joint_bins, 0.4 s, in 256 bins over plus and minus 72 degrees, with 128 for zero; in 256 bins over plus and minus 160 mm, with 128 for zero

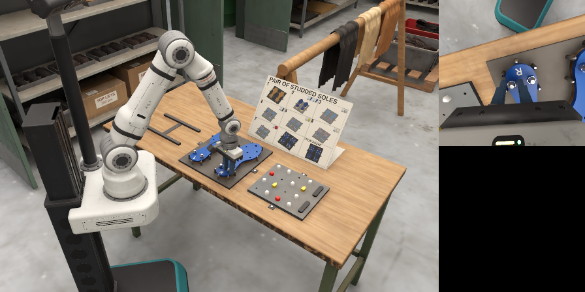R joints -13 29 126 0 24 162, 467 94 34, 1 0 -100, -51 86 0, 25. Torso joints 552. Base. Camera 228 -1059 1022, 14 79 -59, 99 -17 0

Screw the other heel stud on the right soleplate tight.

128 128 128 129 128 42 58 128 128 128 128
